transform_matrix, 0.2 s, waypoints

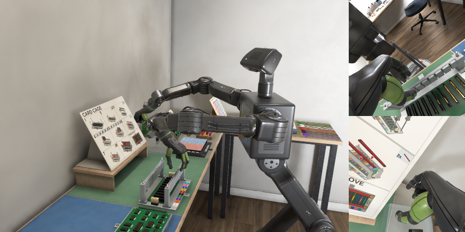R 623 -402 165, 2 -2 -100, 89 -45 3, 39, tips 15 10 124, 15 85 125, 7 43 75, -10 40 66, -21 39 60. L 406 70 129, -1 1 -100, 94 -33 -1, 35, tips 16 -21 124, 22 -71 125, 6 -71 125, -10 -40 62, -20 -36 60. Base. Camera 402 1322 702, 1 -97 -26, -100 -2 2
right matrix: 0.454 0.891 0.021 0.623 0.891 -0.454 -0.023 -0.402 -0.011 0.029 -1.000 0.165; gripper: 0.039; thumb: 0.015 0.010 0.124; index: 0.015 0.085 0.125; middle: 0.007 0.043 0.075; ring: -0.010 0.040 0.066; little: -0.021 0.039 0.060
left matrix: 0.329 0.944 -0.011 0.406 0.944 -0.329 0.010 0.070 0.006 -0.014 -1.000 0.129; gripper: 0.035; thumb: 0.016 -0.021 0.124; index: 0.022 -0.071 0.125; middle: 0.006 -0.071 0.125; ring: -0.010 -0.040 0.062; little: -0.020 -0.036 0.060
base: 0.000 0.000 0.000

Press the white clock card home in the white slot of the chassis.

right matrix: 0.515 0.857 0.015 0.610 0.857 -0.515 -0.031 -0.395 -0.019 0.028 -0.999 0.187; gripper: 0.033; thumb: 0.015 0.011 0.124; index: 0.015 0.083 0.125; middle: 0.007 0.043 0.074; ring: -0.011 0.040 0.066; little: -0.021 0.039 0.059
left matrix: 0.108 0.994 -0.014 0.399 0.994 -0.108 0.008 0.037 0.007 -0.015 -1.000 0.152; gripper: 0.041; thumb: 0.015 -0.019 0.124; index: 0.022 -0.075 0.125; middle: 0.006 -0.074 0.125; ring: -0.010 -0.040 0.064; little: -0.021 -0.038 0.059
